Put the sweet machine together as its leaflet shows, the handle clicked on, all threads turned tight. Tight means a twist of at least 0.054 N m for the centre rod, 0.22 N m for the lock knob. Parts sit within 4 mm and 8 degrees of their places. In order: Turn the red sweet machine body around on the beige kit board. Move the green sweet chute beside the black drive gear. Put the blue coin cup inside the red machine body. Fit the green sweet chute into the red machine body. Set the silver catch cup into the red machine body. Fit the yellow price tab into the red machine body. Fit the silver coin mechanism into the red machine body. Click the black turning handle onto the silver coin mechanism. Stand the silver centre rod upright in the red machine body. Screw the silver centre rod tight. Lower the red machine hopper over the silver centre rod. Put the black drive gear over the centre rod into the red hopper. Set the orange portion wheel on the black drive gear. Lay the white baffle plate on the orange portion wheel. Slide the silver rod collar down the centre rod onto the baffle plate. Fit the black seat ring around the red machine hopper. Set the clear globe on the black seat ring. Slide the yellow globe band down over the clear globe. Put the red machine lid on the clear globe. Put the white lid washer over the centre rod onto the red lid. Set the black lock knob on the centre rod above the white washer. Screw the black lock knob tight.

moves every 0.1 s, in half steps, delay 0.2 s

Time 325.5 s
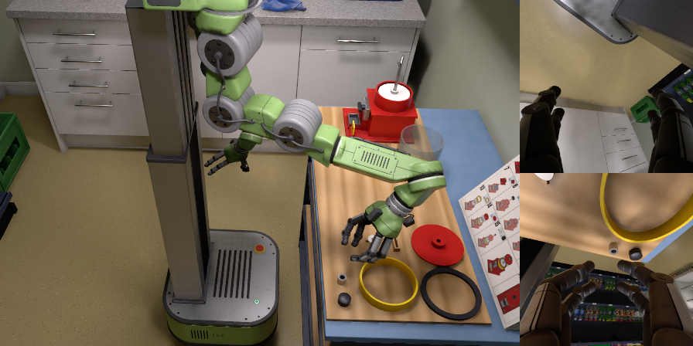C544 R561742432446583486527501404032t518476647i518524646m482524647r482476647e525675470 L468829601457587525419475447126t518574647i518426647m482426647r482574647e467703587

R489512493
R494508501
R496506502
R496504500
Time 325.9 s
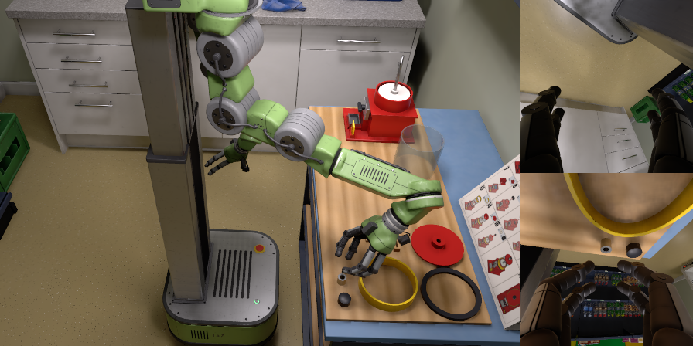C544 R558746429444582486523500403032t518476647i518524646m482524647r482476647e525678469 L468829601457587525419475447126t518574647i518426647m482426647r482574647e467703587

R496504500
hold
R498502500
hold
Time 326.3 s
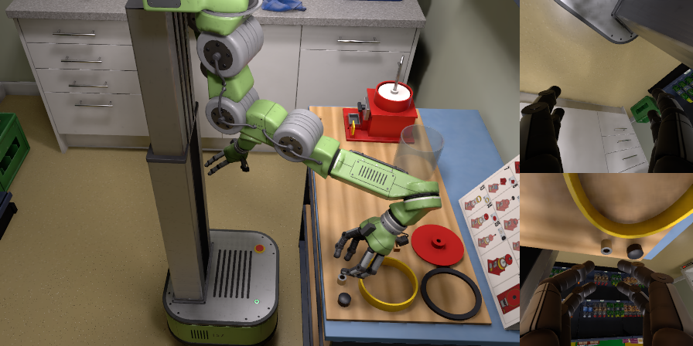C544 R558747429444582486524500403032t518476647i518524646m482524647r482476647e524679469 L468829601457587525419475447126t518574647i518426647m482426647r482574647e467703587

R498500502
hold
hold
hold
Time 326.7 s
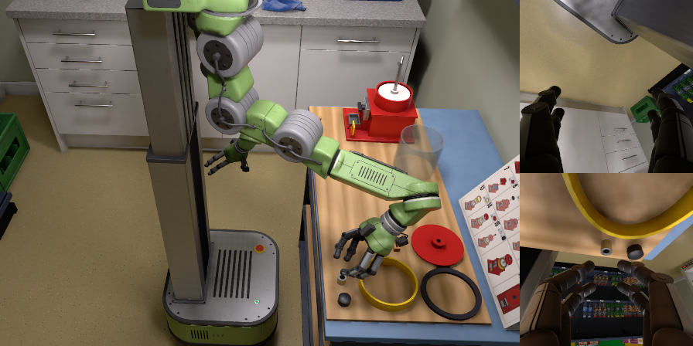C544 R558747429445582486524500403032t518476647i518524646m482524647r482476647e524679469 L468829601457587525419475447126t518574647i518426647m482426647r482574647e467703587

hold
hold
R498500502
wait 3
R492516499 Le516492499
R486534495500502502500
R484544495
R486542497
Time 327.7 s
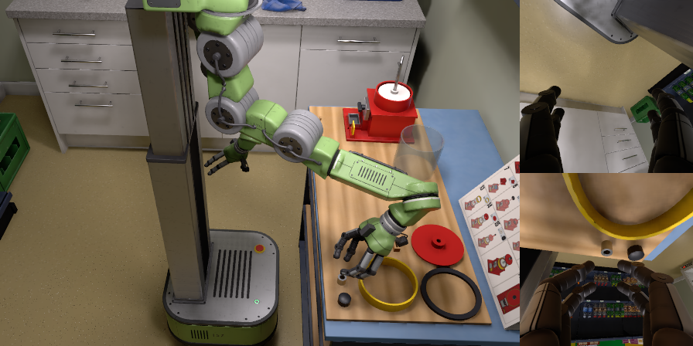C544 R557750429444582486523500403032t518476647i518524646m482524647r482476647e524680469 L468829601457587525419475448126t518574647i518426647m482426647r482574647e469702587

R488532497
R488524499
R492512501
hold
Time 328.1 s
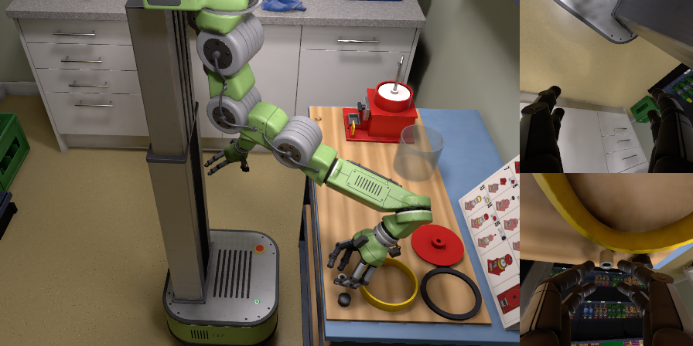C544 R554758428443581487523500403032t518476647i518524646m482524647r482476647e523684468 L468829601457587525419475447126t518574647i518426647m482426647r482574647e469702587

hold
Rt500503500i500498500m500497500r500503500
Rt500505500i500496500m500495500r500505500
Rt500505500m500495500r500505500
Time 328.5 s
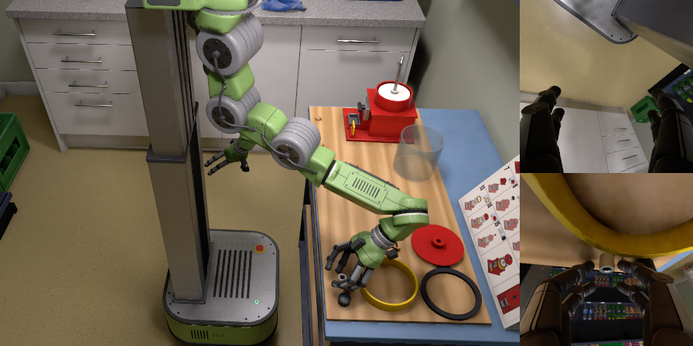C544 R553759428444581487523500403031t518476647i518524646m482524647r482476647e523684468 L468829601457587525419475447126t518574647i518426647m482426647r482574647e469702587

Rt500505500i500496500m500495500r500505500
Rt500505500i500496500m500495500r500505500
Rt500505500i500496500m500495500r500505500
Rt500505500i500496500m500495500r500505500
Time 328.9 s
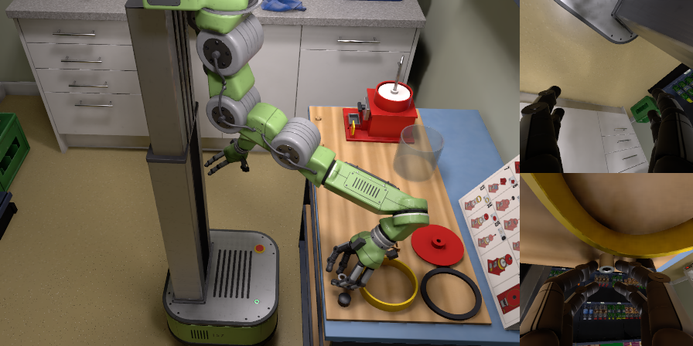C544 R553759428444582487523500403020t518483647i518519646m482518647r482482647e523684468 L468829601457587525419475447126t518574647i518426647m482426647r482574647e469702587

Rt500500499i500501500m500495500r500505500
Rm500495500r500505500
Rm500495500r500505500
Ri500499500m500495500r500505500
